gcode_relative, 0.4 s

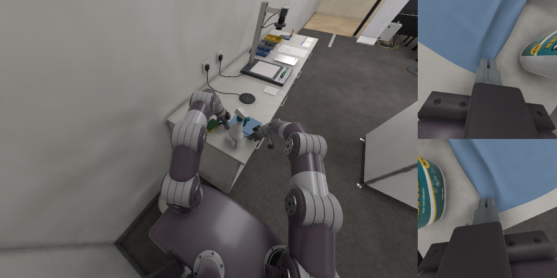R 579 123 18, 14 45 -88, 96 -30 0, 3. L 572 279 18, 18 -43 -88, -92 -38 0, 3. Camera 1 43 727, 48 33 -81, 57 -82 0

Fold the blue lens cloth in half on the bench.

T1 G91 G1 X0.9 Y0.4 Z0.6 A0.0 B-0.3 C0.0 S0.0
T2 G91 G1 X2.1 Y-0.3 Z0.1 A0.1 B-0.3 C0.0 S0.0
